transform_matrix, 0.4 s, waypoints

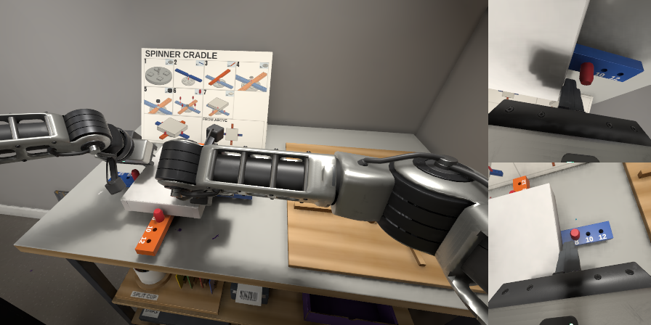R 453 180 54, 60 7 -80, 14 -99 1, 0. L 497 382 52, 60 7 -80, -14 99 -1, 0. Base. Head 15 38. Camera 124 22 407, 76 20 -61, 26 -97 0
right matrix: 0.787 0.139 0.601 0.453 0.119 -0.990 0.073 0.180 0.606 0.014 -0.796 0.054; gripper: 0.000
left matrix: -0.790 -0.139 0.597 0.497 -0.117 0.990 0.075 0.382 -0.602 -0.011 -0.799 0.052; gripper: 0.000
base: 0.000 0.000 0.000
head: 0.262 0.661

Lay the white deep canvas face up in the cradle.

right matrix: 0.793 0.138 0.593 0.455 0.115 -0.990 0.076 0.166 0.598 0.008 -0.802 0.054; gripper: 0.001
left matrix: -0.794 -0.135 0.593 0.494 -0.116 0.991 0.071 0.394 -0.597 -0.012 -0.802 0.052
head: 0.260 0.662
